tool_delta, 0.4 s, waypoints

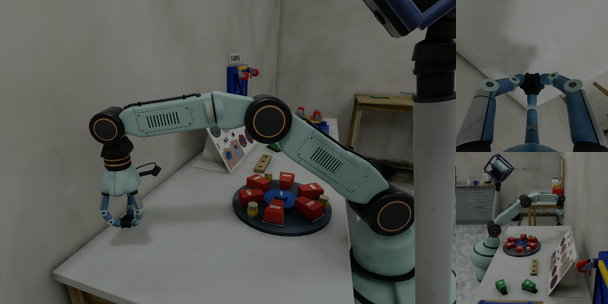R -262 410 575, 0 100 0, 5 0 -100, 29, tips 0 -22 146, 19 11 146, -20 12 146. Base. Camera 499, 0 36 93, 100 0 0

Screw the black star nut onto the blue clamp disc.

R577453494500501491485t500515493i482490491m518489491 B500500500
